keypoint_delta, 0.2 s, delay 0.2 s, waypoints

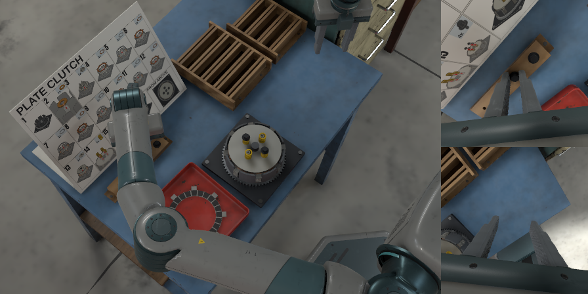R 287 1162 861, 0 100 0, 99 0 11, 60. L -200 1324 629, 0 100 0, 98 0 21, 18. Camera 2140, 0 90 44, 100 0 0

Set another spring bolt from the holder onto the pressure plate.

R499500500502500500502500500 L500500499482500497517500505
